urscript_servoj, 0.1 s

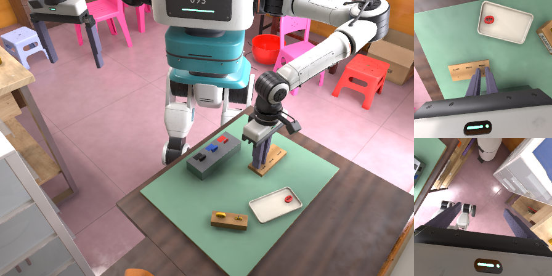R joints -24 129 40 109 -53 87 -141, 390 -297 270, 0 0 -100, 0 -100 0, 128. L joints 103 47 -116 101 -84 72 -72, 465 241 42, 0 0 -100, 83 -56 0, 14. Torso joints 304. Base. Camera 1078 211 728, -70 -14 -70, -19 98 0
servoj([-0.4118, 2.2565, 0.6901, 1.8951, -0.9325, 1.5211, -2.4594]) # right
rq_move(0) # right
servoj([1.8023, 0.8121, -2.0332, 1.7709, -1.4710, 1.2529, -1.2537]) # left
rq_move(228) # left
set_torso([0.304])
set_base([0.000, 0.000, 0.0000])

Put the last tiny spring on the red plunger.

servoj([1.8026, 0.8127, -2.0331, 1.7748, -1.4721, 1.2529, -1.2502]) # left
rq_move(236) # left
